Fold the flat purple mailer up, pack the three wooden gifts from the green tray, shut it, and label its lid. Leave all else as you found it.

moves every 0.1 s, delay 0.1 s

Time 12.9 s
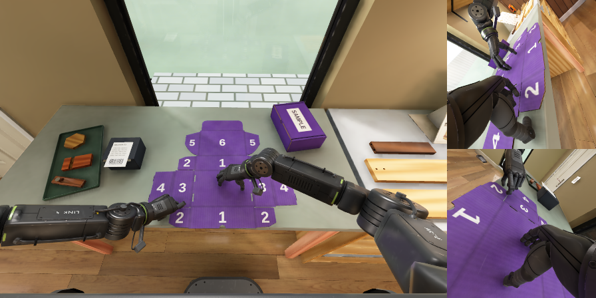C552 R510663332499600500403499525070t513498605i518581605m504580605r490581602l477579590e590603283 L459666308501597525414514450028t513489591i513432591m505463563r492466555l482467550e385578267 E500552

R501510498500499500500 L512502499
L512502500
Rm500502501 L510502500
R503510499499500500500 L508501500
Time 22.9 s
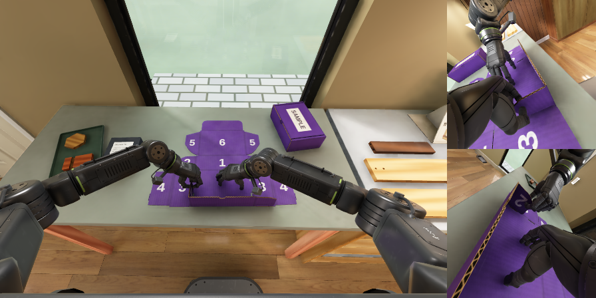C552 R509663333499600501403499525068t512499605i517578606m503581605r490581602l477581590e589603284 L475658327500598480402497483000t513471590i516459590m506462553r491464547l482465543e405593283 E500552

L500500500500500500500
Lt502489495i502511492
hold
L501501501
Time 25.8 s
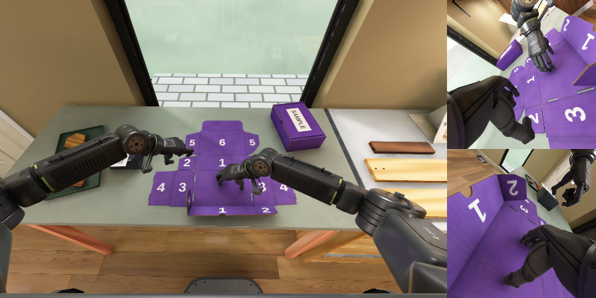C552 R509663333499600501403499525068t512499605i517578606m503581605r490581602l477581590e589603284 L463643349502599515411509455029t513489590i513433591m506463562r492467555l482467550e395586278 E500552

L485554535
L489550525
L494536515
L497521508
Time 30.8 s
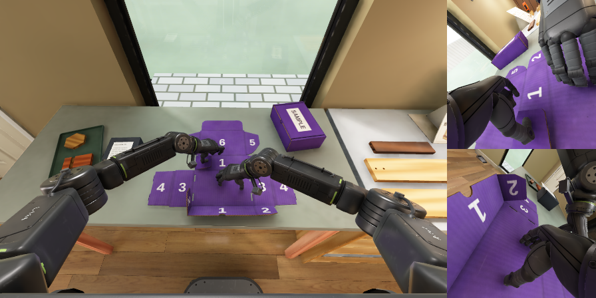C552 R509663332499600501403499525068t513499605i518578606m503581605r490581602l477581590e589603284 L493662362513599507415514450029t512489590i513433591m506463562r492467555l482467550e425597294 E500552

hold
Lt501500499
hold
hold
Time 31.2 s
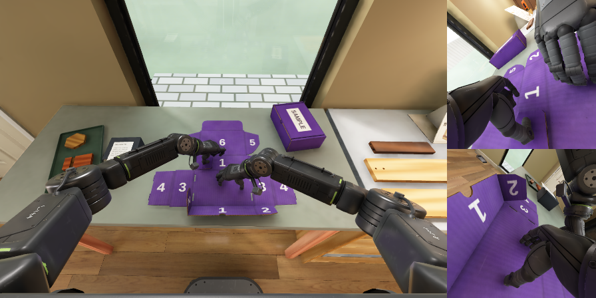C552 R509663333499600501403499525068t512499605i517578606m503581605r490581602l477581590e589603284 L493664363511599507415513450029t512489590i513433591m506463562r492467555l482467550e427597295 E500552

R502499499 L501494500
R503485499i500503499r500501500 L501484500t502501499
R503463499t500497500i500504500m500501501r500502500l500502499 L500469499
R503441496501501500500t500497500i500503500m500502501l500503499 L500456494500499500500t501501500
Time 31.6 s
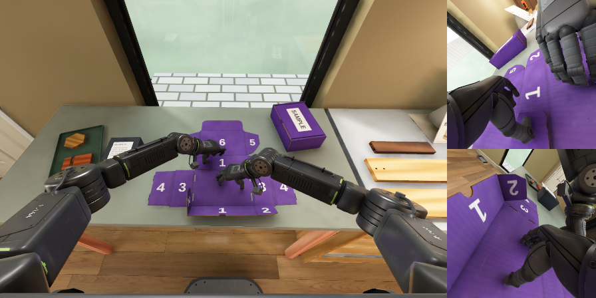C552 R510663332500600500403500525068t512499605i517579606m503581605r490581602l477581590e590603283 L493662362511599507415513449028t513489590i513433591m506463562r492467555l482467550e426596294 E500552

R511436488503507504500i500502500m500502500r500502500 L500454483499495501500
R521444480505513508500 L501459470498492503500
R531462475507519512500 L502471459496488505500t499500500
R537478472509522514500 L504481452495485506500
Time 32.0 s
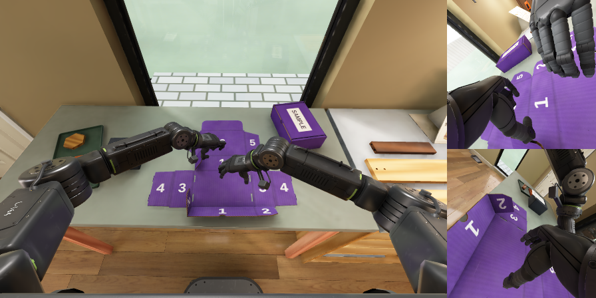C552 R513645329497600503405496531074t512496605i517583606m503583605r490583602l477583588e598597281 L494650358510599506417512446029t514489591i513433591m506463562r492467555l482467550e418590293 E500552

R539490470510524515500 L506493449495486506500
R539495468510525515500 L508503449496489506500
R539497467510525515500 L512517455497497504500
R538500466511525515500 L515528464498504503500e508514495
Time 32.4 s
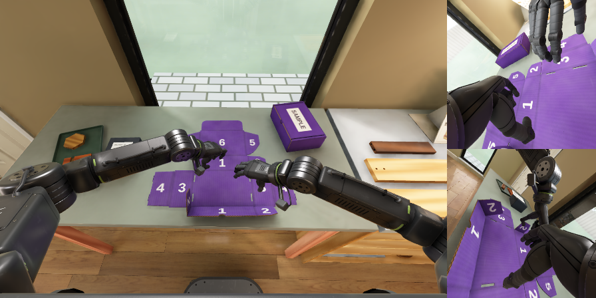C552 R524639321484597516418478552074t512496605i517583605m503583605r490584602l477583588e613596263 L495646343503600502424503435029t513489590i513433591m506463562r492467555l482467550e412590290 E500552

R535507463511524515500 L515532474499509501500
R530516459510522514500 L513529481499510501500
R521524461508517511500 L508519488
R511528467505511506500
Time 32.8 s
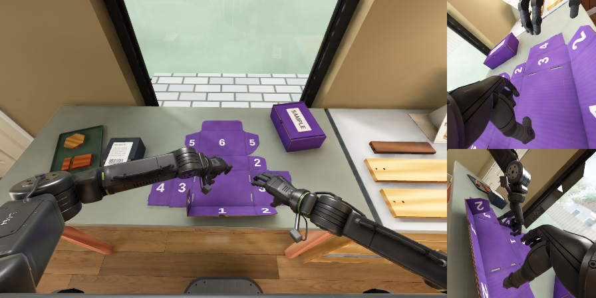C552 R534640312474591532439459568074t512496605i517583605m503583605r490584602l477583588e618597237 L499655333500600501421500439029t513489590i513433591m506463562r492467555l482467550e414595288 E500552

R505523477 L501504497
hold
hold
hold
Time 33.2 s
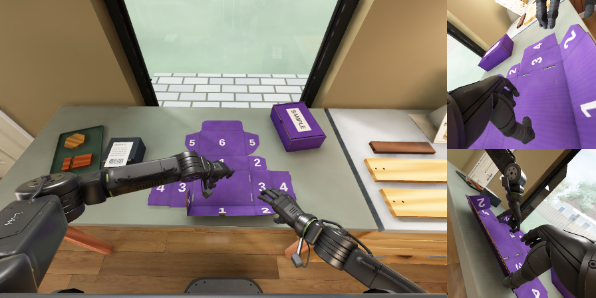C552 R537647304472588538448453571074t512496605i517583605m503583605r490584602l477583588e614601221 L501657332500600500419500442029t513489590i513433591m506463562r492467555l482467550e415596289 E500552

hold
hold
hold
R499500499
R498500499 L499500499
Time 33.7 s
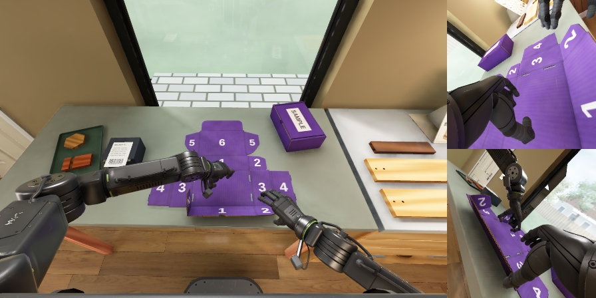C552 R537648304472588538448453571074t512496605i517583605m503583605r490584602l477583588e613601220 L501657332500600500419500442029t513489590i513433591m506463562r492467555l482467550e415596289 E500552

R497501499 L498500499
hold
hold
hold
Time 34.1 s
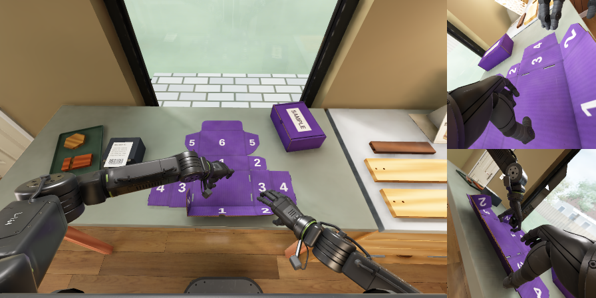C552 R537648303472588538448453571074t512496605i517583605m503583605r490584602l477583588e613602220 L500657332500600500419500442029t513489590i513433591m506463562r492467555l482467550e415596288 E500552

hold
Lt500500501i500499502
Lt501503505i500495507m499500507r500500503
Lt502509511i501487512m499494525r500501518l501502510
Lt500516512i503485511m498472539r498481540l500494530
Lt501518507i504485505m499454534r497455543l496468539
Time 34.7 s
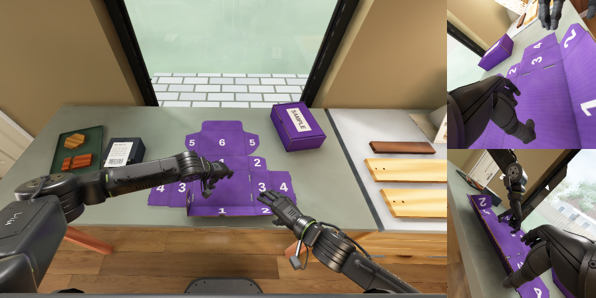C552 R537648303472588538448453571074t512496605i517583605m503583605r490584602l477583588e613602220 L500657332500600500419500442040t514495599i513422602m504462579r492468567l483469556e415596288 E500552

Lt499511502i502492501m500458518r498445527l493445525
Lt499505500i502497500m499474504r500464507l494456508
Lt499502500m500487500r501482498l498474495
Lr500493499l500491496
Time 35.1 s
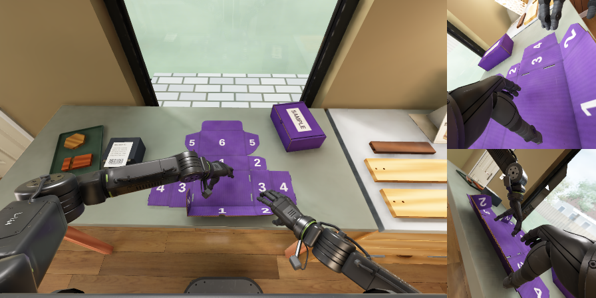C552 R537648303472588538448453571074t512496605i517583605m503583605r490584602l477583588e613602220 L500657332500600500419500442081t513510603i517411604m504416606r489416603l476418589e415596288 E500552

hold
Lr500498500
Rt500498500i499502500m500488499r500495500l500499500
Rt500496499i497504499m500470489r500474496l501486504
Rt501495499i496505499m501458470r501456478l504461497
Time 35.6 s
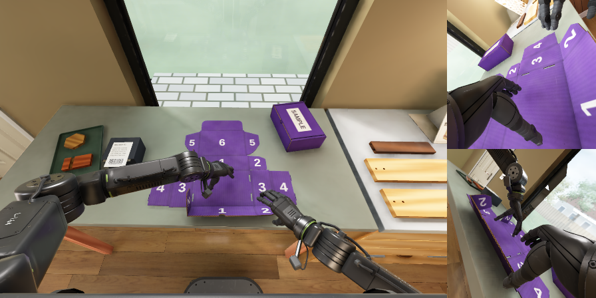C552 R537648303472588538448453571074t512496605i517583605m503581605r490583602l477583588e613602220 L500657332500600500419500442081t513510603i518411604m504411606r489410602l476413586e415596288 E500552

Rt501495499i497504499m502468464r502458458l506451476
Rm501484473r502477462l504466461
Rr501495477l501489468
Rm501498494r500499494l499500483
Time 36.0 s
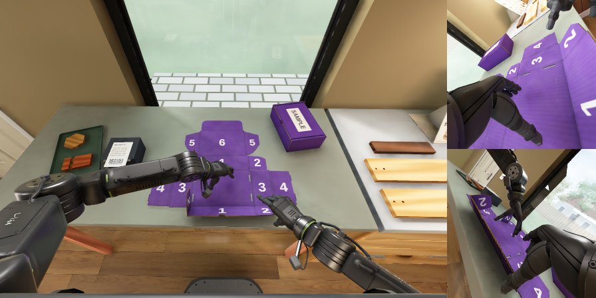C552 R537648303472588538448453571061t513490603i513588604m505538570r491534565l482532568e613602220 L500657332500600500419500442081t513510603i518411604m504411606r490410602l476413586e415596288 E500552

Rm501500495r500500496l501500495
R500500500t499505501i499495501r500500497l501500497 L500500499t500496501i500505501m500504499r500505500l500503502
R500502501t499509500i499490496 L500502499
R500505502t500511496i500488491 L500504499t499495501i500506501m500504500l500503502
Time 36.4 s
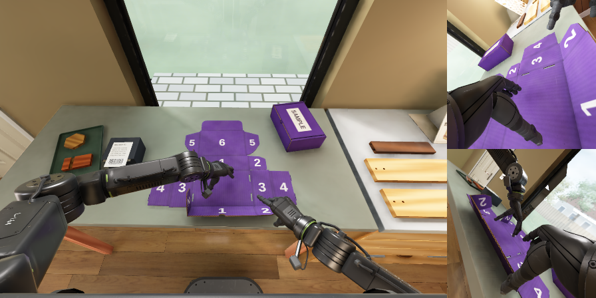C552 R537648304472588538448453571058t513490604i513586605m506537563r492534557l482532551e613602220 L500657332500600500419500442081t513509604i518413605m504412606r490411602l476413586e415596288 E500552

R500508504t500513489i500491488 L500506498t499496500m500501500r500504500l500504502
R500510505t500512487i500492489 L500507498t500488502i500505501m500503501r500504500
R499511506500501500500t500507491i500497494 L500508498500500499500t500499500i500500499m500502500r500501500l500501500
R499512506t500504495i500497497 L500508499t500494501i500502500r500501500l501500500
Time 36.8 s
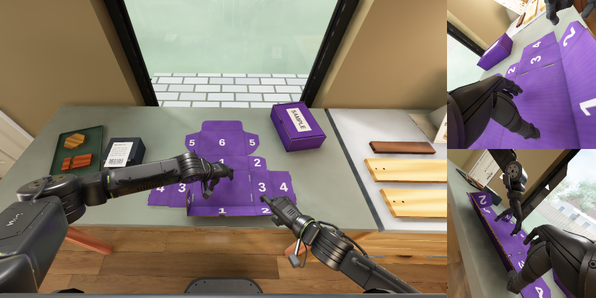C552 R537651305472588538448453571035t513507595i513571594m506537562r492534556l482533550e612603221 L500659332500600500419500442072t513502605i517419606m504416605r490417602l476418589e415596288 E500552

R499512506t500502500i500498499 L499508499t501482500i500508501m500505500r500501500
R500512506t500500499i500499500 L499509499t500501500i500501500m499500500
R500512506t500501500 L499510499t500493500i500505500m500504500l500501500
R500512506 L500511499t499512499i500495499m500499500
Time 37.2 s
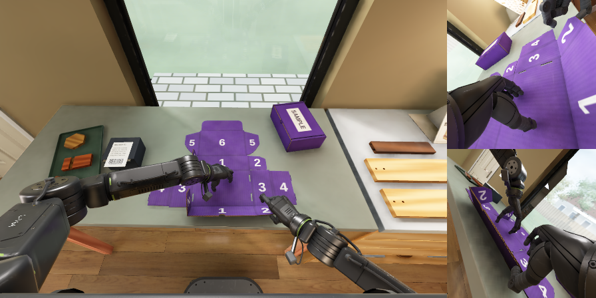C552 R537655307473588538449453572029t513510591i513568591m506537562r492534556l482533550e610605222 L500662332501600500419501442056t513490606i517424606m504420606r490418602l477418589e416598287 E500552

R500511506 L500510499
R500505510500498500500 L499511498t500509498
R499494518500494500500 Lt501509498
R496484525499489499500 L497511498t501509498m500499500
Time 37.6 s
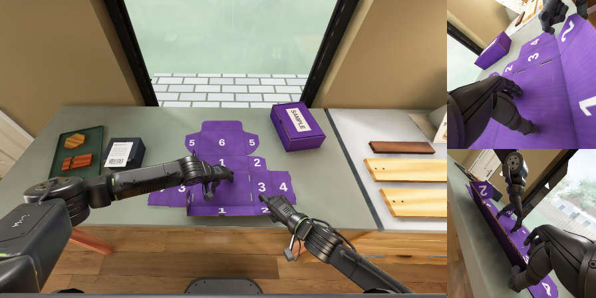C552 R537658310472588538449453572029t513511591i513568591m506537562r492534556l482533550e609607225 L501663333500600500419500442065t512497606i517420605m503420605r490419602l477419589e417598288 E500552

R491482527497485497500 Lt501510498
R487484525494482495500t499500500 Lt502510498
R481488521492479493500 Lt502510499
R476491516492478491500 Lt502509499m500498501
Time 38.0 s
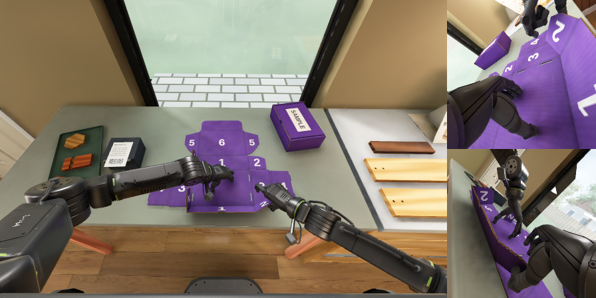C552 R534654317469589532438455565029t513511591i513568591m506537562r492534556l482533550e615600243 L501663333500600500419501442068t512501604i517420605m503421604r490419602l477419589e417598288 E500552

R471494510492478489500
R468497504493478488500t499501499 Lt501504499m500498502
R464502498493477488500 Lt501502499m500498502
R463506494494477488500t500501499 Lt501500500
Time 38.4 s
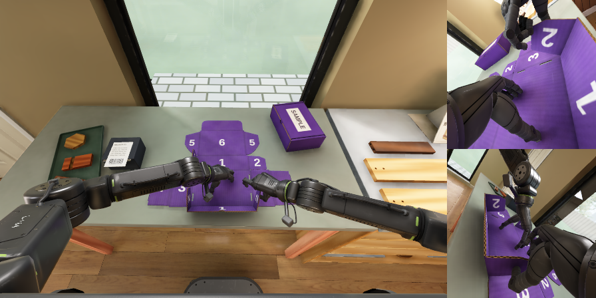C552 R525652321472594518421467551029t512511591i513568591m506537562r492534556l482533550e615589268 L501664333501600501419502442075t513507604i518419605m503420604r490419602l477419589e417599288 E500552

R464512490494478488500 Lt501499500m500498502
R468516487495479489500t504502499m500498500 Lt501498501m500497503
R474517484496481490500 Lt501497501
R481516484498484491500t502500500 Lt500496501
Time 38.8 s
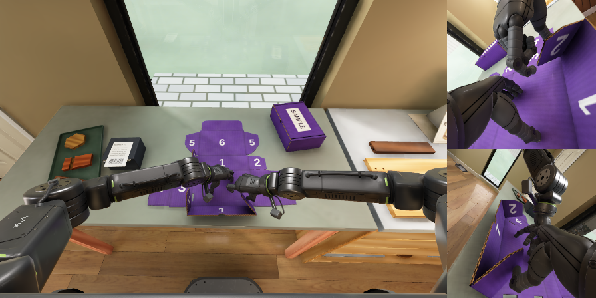C552 R515655318481598506407480532028t512512590i513568591m506537562r492534556l482533550e606581287 L501664333502600501419502442075t513507603i517419605m504419604r490419602l477419589e417599288 E500552

R487514486499488493500t502500500 Lt500496501
R492510490 L498510498t500495501m499498502
R496506494499496498500
R500498500499500500500t500499500 Lt500494501
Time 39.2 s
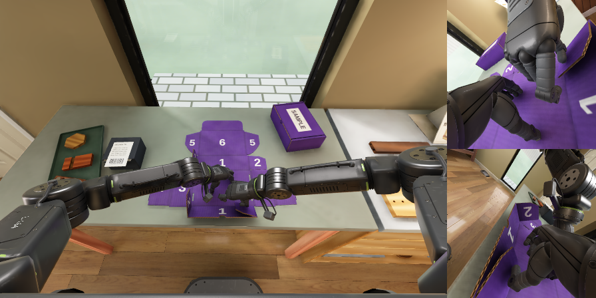C552 R510660313489599502402489518028t514512590i513568591m506537563r492534556l482533550e599579295 L501663333502600502419503442074t513506604i517419605m504419605r490419602l477419589e417599288 E500552

R504485507500504502500
R510472512501509505500 Lt500493501
R515461515502513507500 Lm499499501
R519457515502515508500 Lt500493501
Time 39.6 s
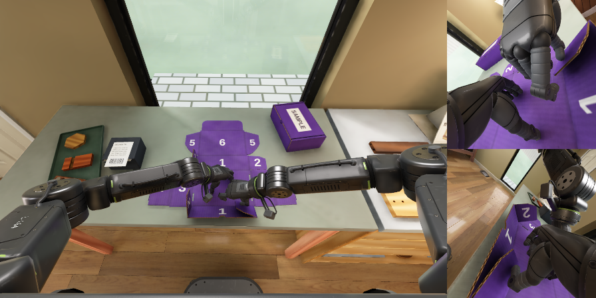C552 R511656314488599503403487521028t514511590i513568591m506537563r492534556l482533550e600577294 L501663332502600501419503442074t513505604i517419605m504418605r490419602l477419589e417599287 E500552

R522457513503515508500 Lt500492501m499500501
R525464516503513506500t499500500
R531478524505511501500 Lt500491501
R538490534506509497500 L498510499499500501500m500501502
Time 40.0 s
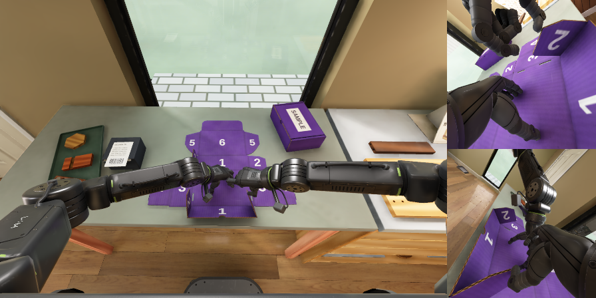C552 R517643319480598508409479535029t514511590i513568591m506537563r492534556l482533550e611575285 L501663333502600501419502442074t513505604i517419605m503418605r490419602l477419589e417599288 E500552

R544499542506508493500e510480496 Lt500490502
R548503547507508491500e506480500
R549504550507509491500e503483502 Lt500489502m500502502
R546509551507508491500e499486506
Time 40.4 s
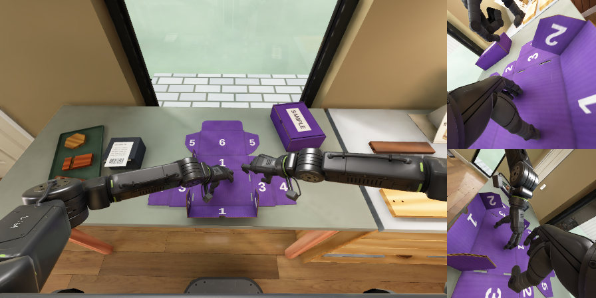C552 R530641331486598516411481542029t513511590i513568591m506537563r492534556l482533550e614570283 L501663332502600501419502442073t513504604i517419605m503418605r490419602l477419589e417599288 E500552

R540517552506507492500 Lt500492501i500502500m500501500
R529529552505505494500 Lt500488501i500505500m500503500
R516541550 Lt500482501i500508501m500505500
R506545546
